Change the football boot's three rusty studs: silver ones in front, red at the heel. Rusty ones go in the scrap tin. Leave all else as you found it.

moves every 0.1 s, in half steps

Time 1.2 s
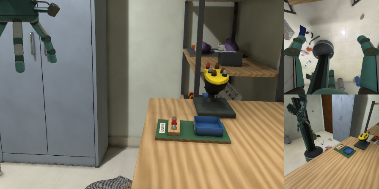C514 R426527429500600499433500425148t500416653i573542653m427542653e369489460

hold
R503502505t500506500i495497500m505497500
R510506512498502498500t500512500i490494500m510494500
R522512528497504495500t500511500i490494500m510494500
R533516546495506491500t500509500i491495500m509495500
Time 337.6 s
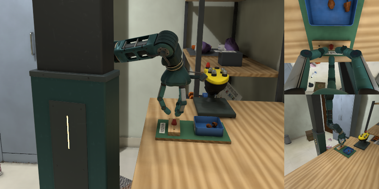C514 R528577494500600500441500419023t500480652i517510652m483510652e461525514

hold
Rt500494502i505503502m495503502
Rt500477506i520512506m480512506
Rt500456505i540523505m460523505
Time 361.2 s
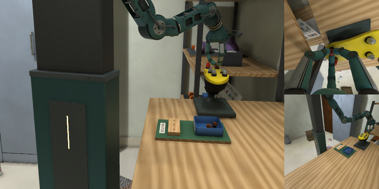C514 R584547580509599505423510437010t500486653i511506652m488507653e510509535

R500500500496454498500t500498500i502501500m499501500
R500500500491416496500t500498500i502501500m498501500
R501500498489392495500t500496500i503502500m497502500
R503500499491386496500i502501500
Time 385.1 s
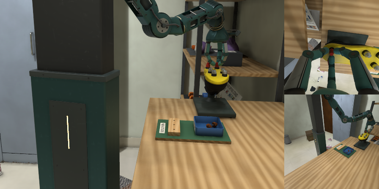C514 R584548580509600504462507408017t500482653i514508652m485509652e514506534

R502500501491388496500m498501500
R503498499489386495500i501500500
R502498501490386493500m501500500
R502498501492388494500t500501499
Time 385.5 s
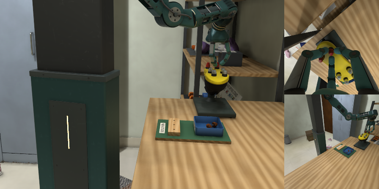C514 R585548580509599504540500408020t500481653i514508652m483510652e525496536

R500500500491394496500
R500498500491402496500
R499500502493430496500i501500501
R497498501496464500500
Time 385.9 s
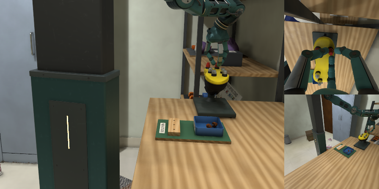C514 R585548580510599505588494452019t500482652i515509652m484509652e535480542

hold
R500500500500500500500
R500502500
hold
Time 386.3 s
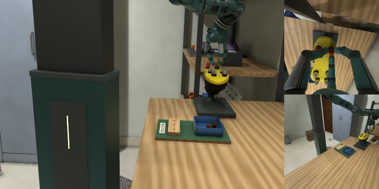C514 R585548580509599505590494456019t500482652i516509653m484509652e536477543

Ri499499499
Rt500504500i495497499m504497500
R498500499500502500500i495497500
R498500499500504500500t500504500m505497500
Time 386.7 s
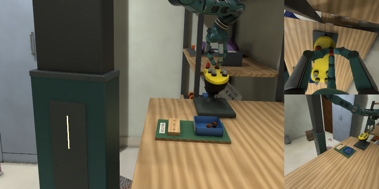C514 R584548580509599505589494455012t500485652i512507653m487507653e536478543

Rt500499500i496498500m505497500
R501500498500504500500t500501500i498499499m501499499
R500502500502504501500t500505498i493496496m506497496
R500502500504528502500t500510496i489493493m511494493
